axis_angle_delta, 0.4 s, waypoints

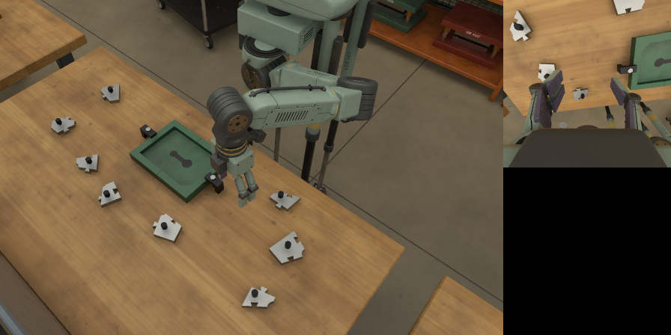R 635 181 187, -1 0 -100, -28 -96 0, 80. Base. Camera 1048 508 963, -49 -34 -80, -56 83 0

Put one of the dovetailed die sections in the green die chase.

position: 6.5 -7.5 -4.4; rotation: -0.01 -0.01 -1.00 20.4; gripper: 4.6
